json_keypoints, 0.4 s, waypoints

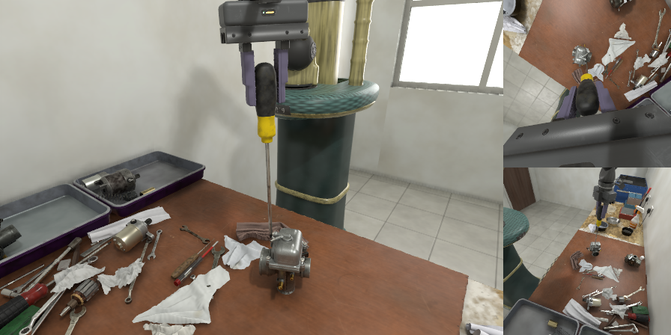R 564 243 354, -1 2 -100, 80 -60 -2, 33. Camera 923 501 437, -71 -57 -41, -62 79 -3
{"arm": {"points": [564.7, 240.0, 474.2, 542.4, 258.8, 354.8, 584.7, 226.7, 353.7]}}

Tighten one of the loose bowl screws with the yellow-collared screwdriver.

{"arm": {"points": [563.6, 240.6, 473.5, 541.5, 238.6, 353.6, 583.9, 248.4, 353.5]}}
